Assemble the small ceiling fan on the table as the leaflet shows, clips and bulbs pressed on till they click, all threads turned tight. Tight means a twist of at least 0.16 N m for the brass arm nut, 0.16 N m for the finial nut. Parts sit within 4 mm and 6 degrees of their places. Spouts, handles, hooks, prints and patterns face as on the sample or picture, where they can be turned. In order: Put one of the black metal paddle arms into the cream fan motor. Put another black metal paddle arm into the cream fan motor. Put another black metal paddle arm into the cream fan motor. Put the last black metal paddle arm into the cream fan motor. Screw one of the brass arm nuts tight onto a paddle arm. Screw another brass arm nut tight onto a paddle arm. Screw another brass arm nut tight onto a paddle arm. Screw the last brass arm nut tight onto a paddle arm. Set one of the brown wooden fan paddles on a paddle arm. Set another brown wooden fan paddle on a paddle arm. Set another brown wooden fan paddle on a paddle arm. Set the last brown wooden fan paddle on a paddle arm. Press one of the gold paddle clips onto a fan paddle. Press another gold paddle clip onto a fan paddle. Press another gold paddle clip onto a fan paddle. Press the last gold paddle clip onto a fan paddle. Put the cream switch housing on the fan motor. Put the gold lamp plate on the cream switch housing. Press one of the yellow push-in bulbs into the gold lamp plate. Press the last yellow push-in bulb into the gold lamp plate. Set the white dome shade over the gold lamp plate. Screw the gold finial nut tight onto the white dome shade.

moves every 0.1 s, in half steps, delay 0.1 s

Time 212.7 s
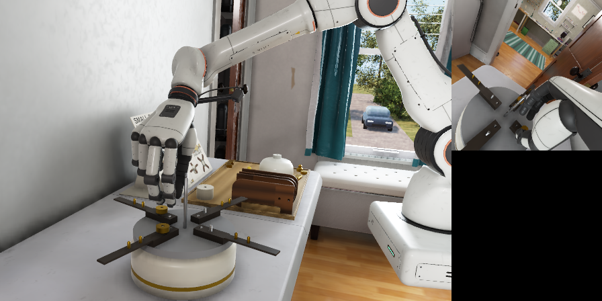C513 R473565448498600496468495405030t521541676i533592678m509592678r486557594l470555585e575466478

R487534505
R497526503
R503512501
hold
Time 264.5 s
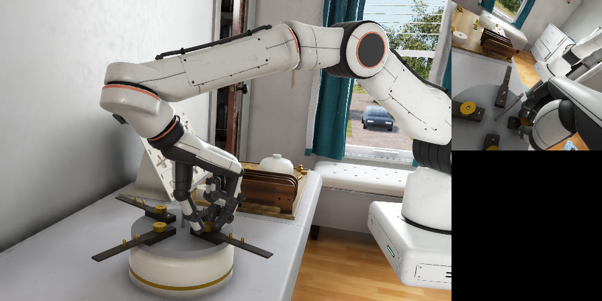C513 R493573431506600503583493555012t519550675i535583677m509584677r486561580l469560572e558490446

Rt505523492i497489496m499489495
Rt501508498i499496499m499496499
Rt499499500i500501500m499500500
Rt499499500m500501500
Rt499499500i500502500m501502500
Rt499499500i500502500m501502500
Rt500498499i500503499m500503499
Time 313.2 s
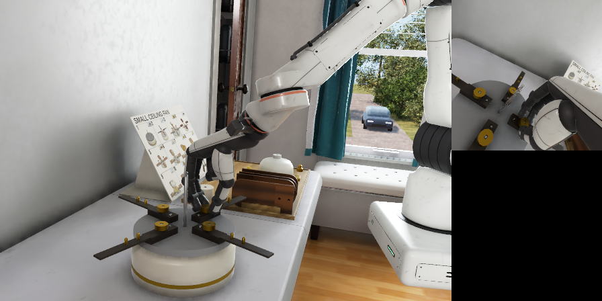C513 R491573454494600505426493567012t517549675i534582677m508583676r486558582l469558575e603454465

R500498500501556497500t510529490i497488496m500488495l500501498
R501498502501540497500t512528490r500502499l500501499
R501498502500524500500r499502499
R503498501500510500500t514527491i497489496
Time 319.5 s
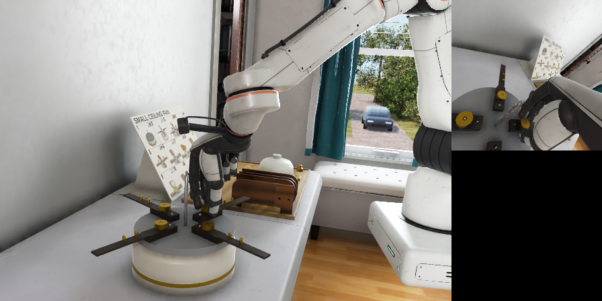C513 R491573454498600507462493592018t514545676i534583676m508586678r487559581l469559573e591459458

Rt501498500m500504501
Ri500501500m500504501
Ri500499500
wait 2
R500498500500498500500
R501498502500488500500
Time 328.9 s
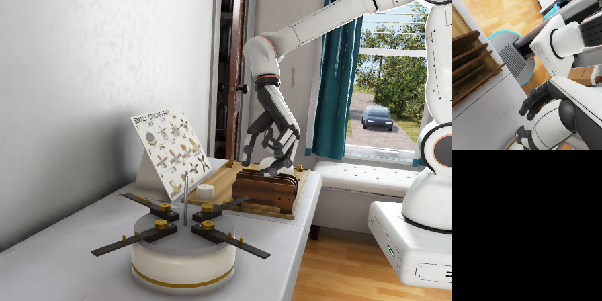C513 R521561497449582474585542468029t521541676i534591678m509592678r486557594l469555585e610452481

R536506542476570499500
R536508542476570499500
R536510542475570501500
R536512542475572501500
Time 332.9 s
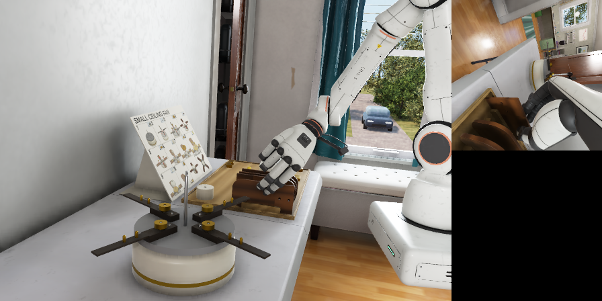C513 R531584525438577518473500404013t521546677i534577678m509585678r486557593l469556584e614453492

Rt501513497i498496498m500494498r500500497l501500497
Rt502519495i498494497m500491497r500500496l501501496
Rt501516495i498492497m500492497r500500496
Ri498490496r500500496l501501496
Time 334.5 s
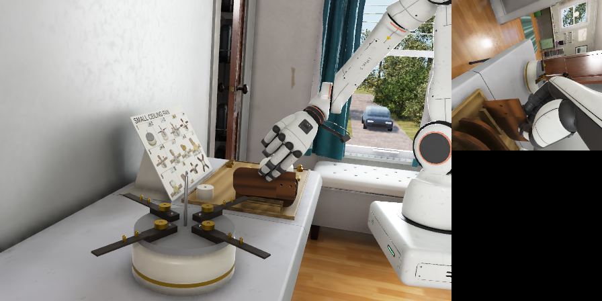C513 R531573525439577518473501404001t521554675i534574678m508578677r486560580l469559573e619451484

hold
hold
hold
R500480500501498502500
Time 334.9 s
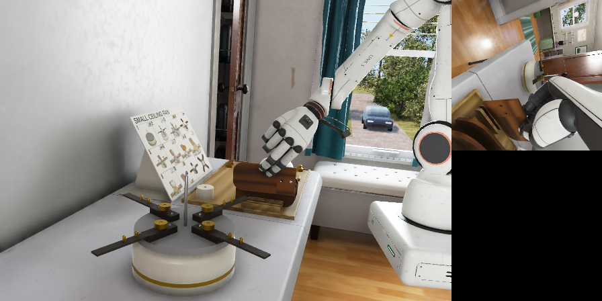C513 R531571525439577518473500404001t521554675i533574678m508578676r486560579l469559572e620451483

R500458500505492502500
R498432501516478507500
R496418500525462509500
R493422503533448513500
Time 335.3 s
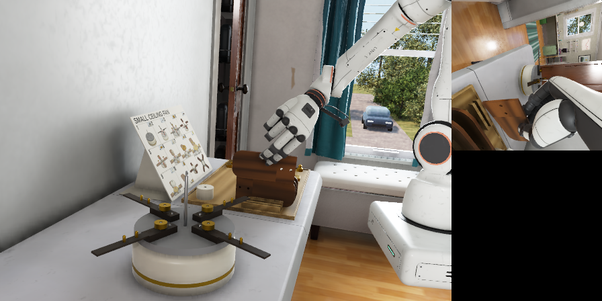C513 R531560525434573516484508402001t521554675i533574678m508578676r486560579l469559572e623450478

R491438504538440515500
R490450506537438518500
R490456506537434518500
R488464507535432518500
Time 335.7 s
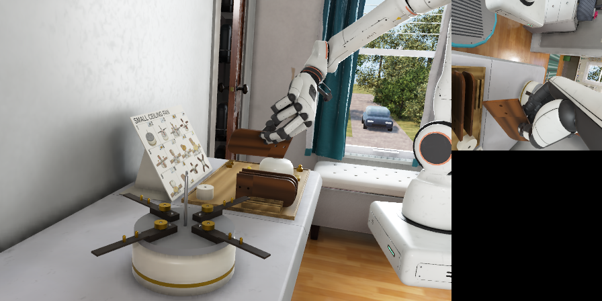C513 R529546525421562503524535409001t521554675i533574678m508578676r486560579l469559572e625450476

R484468508536432520500
R484472508531432520500
R483472507531430520500
R480476508529430519500
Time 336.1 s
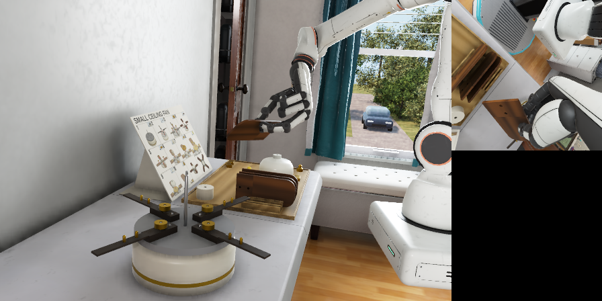C513 R526539525418552475556561444001t521554675i533574678m508578676r486560579l469559572e622450480

R480478508527432519500
R478478509527430519500
R477478507524430518500
R474480506522430517500
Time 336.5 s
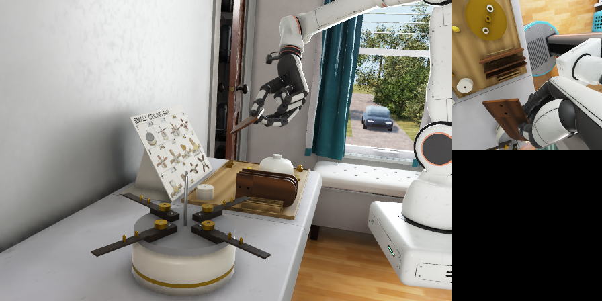C513 R522533526433550445564576491001t521554675i533574678m508578676r486560579l469559572e616451486

R474480506522428517500
R474480504519428516500
R473480502519426516500
R470482499517426515500
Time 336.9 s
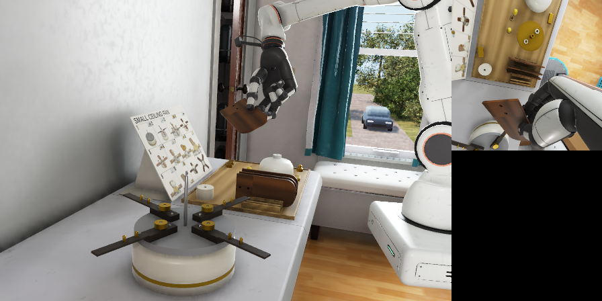C513 R518530526464554424548581535001t521554675i533574678m508578676r486560579l469559572e607454492

R471482497516426513500t502513496i498490496m500494497r500501500
R471482497515426511500
R470482495513426510500
R469484493512426508500
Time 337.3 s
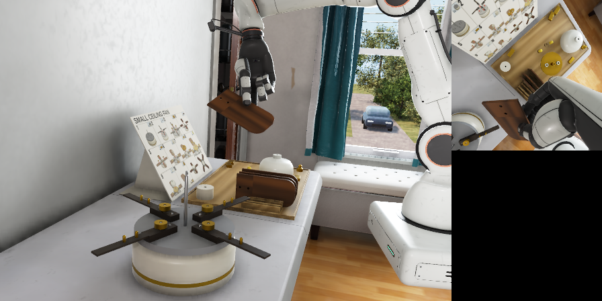C513 R513526526505563422512577563001t521554676i533574677m509578676r486561579l469559572e597458495

R470486490513424506500
R471486488512424504500
R473488485510426503500
R473490485511426500500
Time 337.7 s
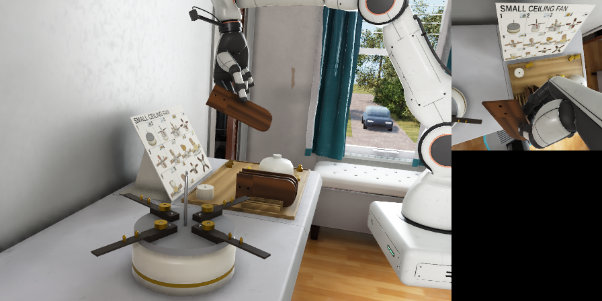C513 R508524525544570443472571565001t521554676i533574677m509578676r486561579l469559572e587462496

R473490485510424498500
R474492482510424494500
R478492483512426491500
R478494483511426489500
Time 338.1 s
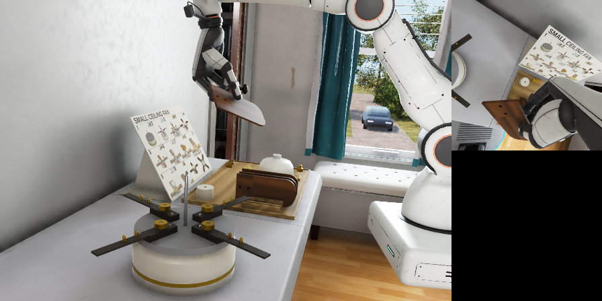C513 R503522524569570482443568546001t521554676i533574677m509578676r486561579l469559572e578466492

R477496481513424489500
R477500481513426484500
R482498481512428482500
R481500484513428480500
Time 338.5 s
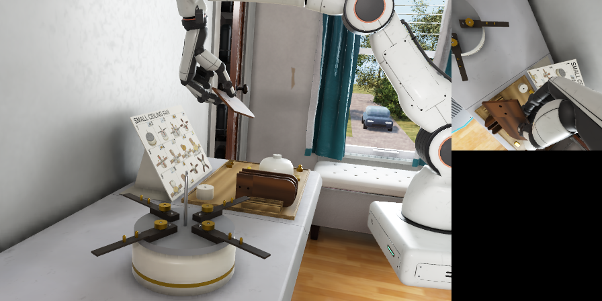C513 R498521523573561530433572516001t521554676i533574677m509578676r486561579l469559572e574468485

R481502484515430479500
R481506484518430476500
R481506486519430473500
R479506489521434472500
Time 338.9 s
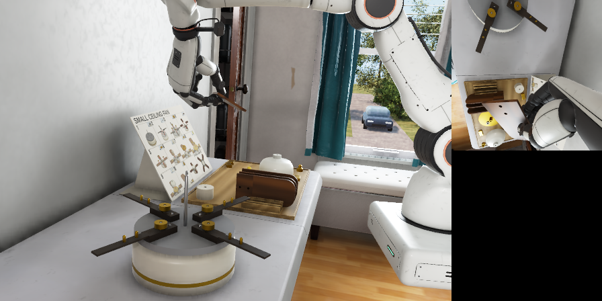C513 R492521522555542572445583493001t521554676i533574677m509578676r486561579l469559572e575466478

R475510491522434470500
R470514490524436467500
R465516492524440467500
R450522494521452472500
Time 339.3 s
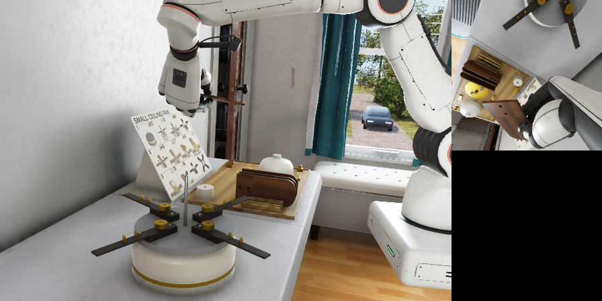C513 R484522521519518597473596488001t521554676i533574677m509578676r486561579l469559572e578465472

R435528493516468481500
R415538493508482488500
R403546495t503513496
R404558497
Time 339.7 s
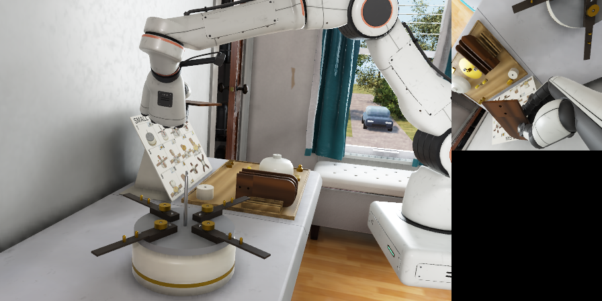C513 R466529519500506600488599494001t521554676i533574677m509578676r486561579l469559572e569471469

R411566497
R423570496
R438574496
R461564500
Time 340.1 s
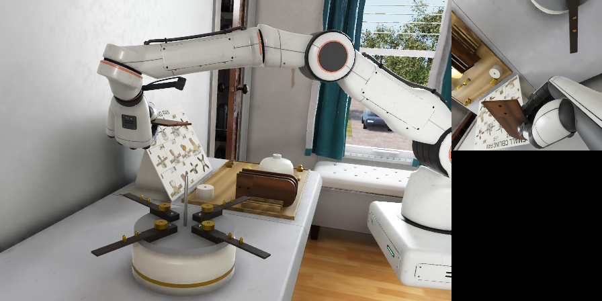C513 R448544518501507600489599493001t521554676i533574677m509577676r486561579l469559572e550494467

R483544500
R496522501
hold
hold
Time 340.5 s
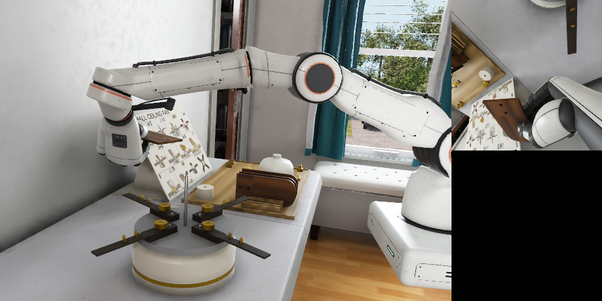C513 R444553518500506600488599494001t522554676i533574678m509577676r486561579l469559572e545504466

hold
hold
hold
R504498505
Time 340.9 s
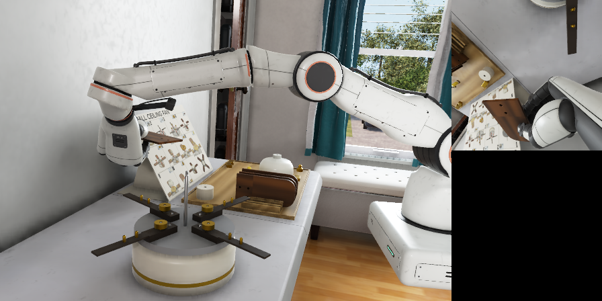C513 R444552518500506600488599494001t522554676i533574678m509577676r486561579l469559572e545504466

hold
hold
hold
B500501500
B502509500
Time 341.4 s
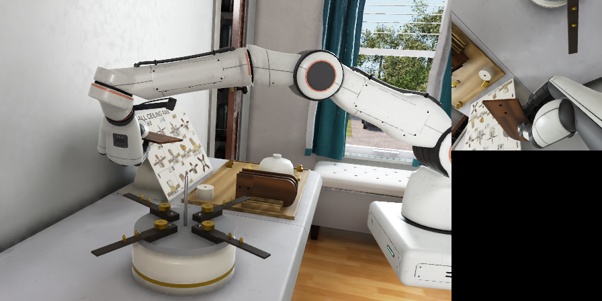C513 R444552519500507600488599493001t522554676i533574678m509577676r486561579l469559572e545503467

B504522500
B507536500
B509547500
B511555500
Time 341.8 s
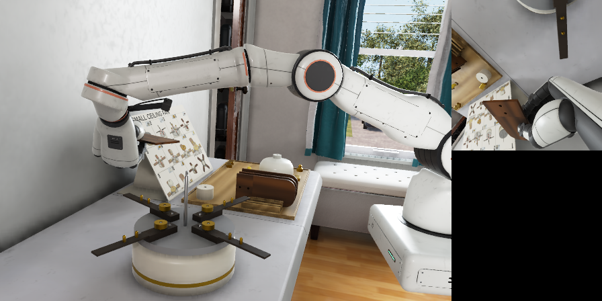C513 R442552511500507600488599493001t522554676i533574677m509577676r486561579l469559572e543503459

B512559500
B512559500
B511555500
B509547500
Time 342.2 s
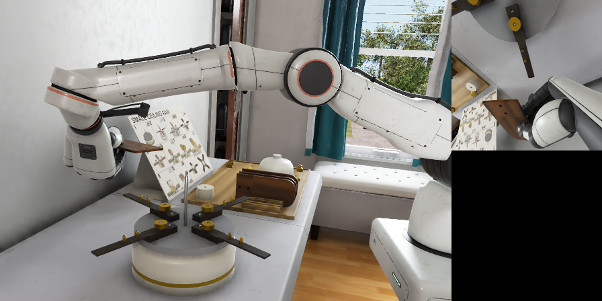C513 R434552486500507600488599493001t522554676i533574677m509577676r486561579l469559572e535503434

B507536500
B505523500
hold
hold
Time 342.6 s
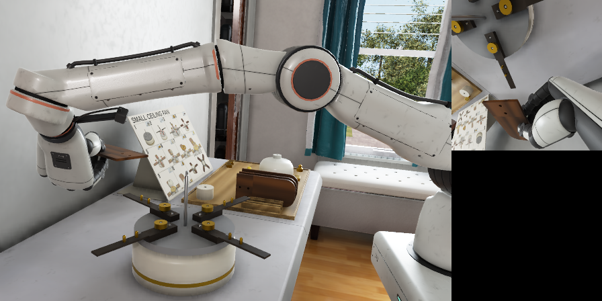C513 R429552470500506600488599494001t522554676i533574677m509577676r486561579l469559572e531503418

hold
hold
hold
hold
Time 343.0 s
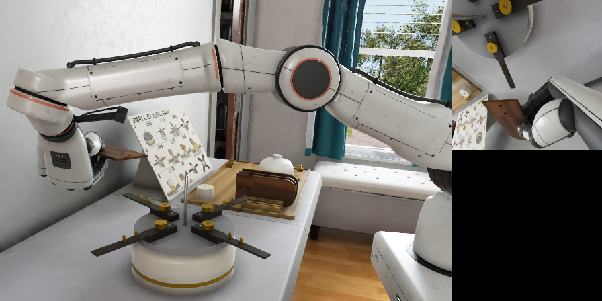C513 R429552470500507600488599493001t522554676i533574677m509577676r486561579l469559572e531503418

hold
R513492499
R524490495502502499500
R541508490504502500500
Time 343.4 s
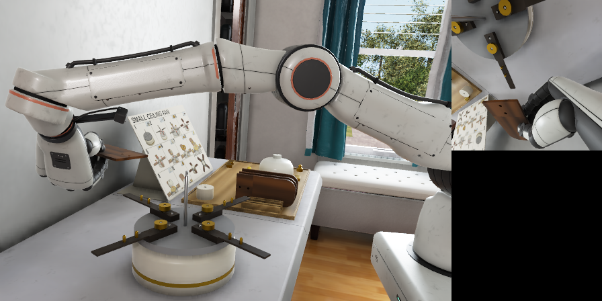C513 R430552470500507600488599494001t522554676i533574677m509577676r486561579l469559572e531502418

R555538487506502498500
R547558488506502498500
R531564492
R516552498
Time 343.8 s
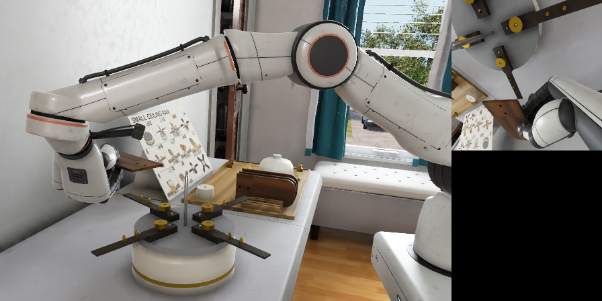C513 R439559467501502600489599498001t522554676i533574677m509577676r486561579l469559572e535494416

R509532501
R503512501
hold
hold
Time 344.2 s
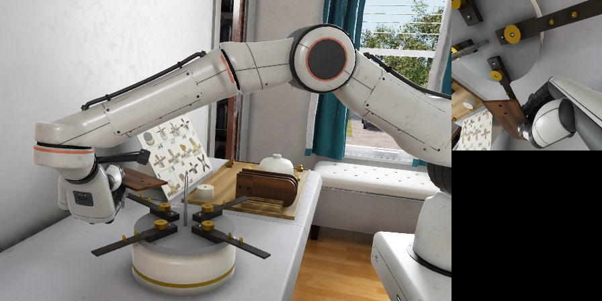C513 R441567467502502600489599498001t522554676i533574677m509577676r486561579l469559572e535496416

R503498501
R503500501
R503512501
R503526501502498499500
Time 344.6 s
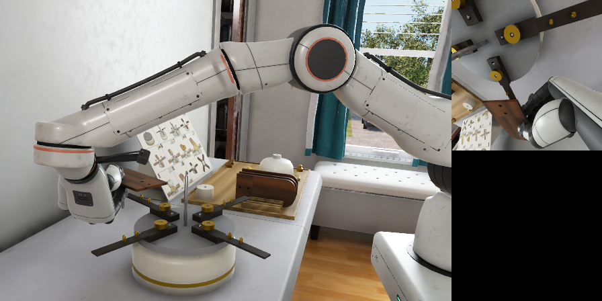C513 R441567467502503600489599498001t522554676i533574677m509577676r486561579l469559572e535496416

R501530502
R500526500
R500520500
R503518501501500502500
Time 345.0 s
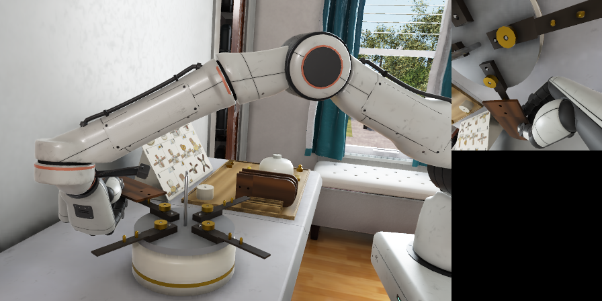C513 R441574467501501600489599499001t522554676i533574677m509577676r486561579l469559572e533498416

R503516501501500504500
R503514501502500506500
hold
R503500501
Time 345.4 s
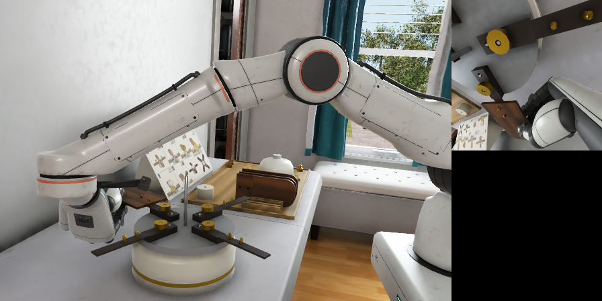C513 R441577467501500600487599500001t521553676i533573677m509577676r486561579l469559572e532500415

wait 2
Rt502510497i498493497m500496498
Rt501503499i499498499m500499499
Rt500499500i500501500m500501500
Rt500499500i500501500m500501500
